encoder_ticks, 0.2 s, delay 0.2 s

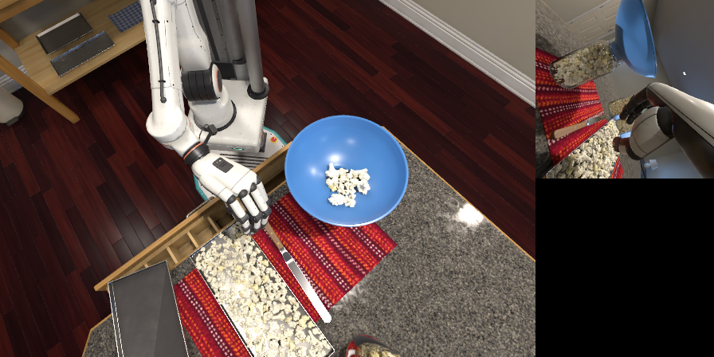R joints -8 -22 141 -81 -45 50, 492 225 186, 59 21 -78, 15 92 36, 42, tips 21 34 177, 30 98 178, 6 98 178, -18 99 173, -39 102 155. Torso joints 499. Camera 632 338 868, -34 -10 -93, -12 99 -7
1952,1794,3656,1129,1530,2620,42,21,34,177,30,98,178,6,98,178,-18,99,173,-39,102,155,499

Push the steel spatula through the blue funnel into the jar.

1985,1882,3605,1062,1384,2555,42,21,34,176,30,98,178,6,98,178,-18,99,173,-39,102,155,499
